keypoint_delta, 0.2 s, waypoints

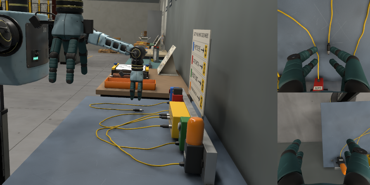R -156 110 705, 0 100 0, 6 0 100, 112, tips 19 -66 131, 19 66 131, -19 66 131, -19 -66 131. L 2 342 1508, 0 100 -1, 8 1 100, 30, tips 19 23 131, 19 -23 131, -19 -24 131, -19 23 131. Base. Camera 427, 1 21 98, 100 -4 0

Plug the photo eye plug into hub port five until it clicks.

R500500500500500500501500500 L487536524500500505499500496t500500500i500499500m500500500r500501500 B500500500
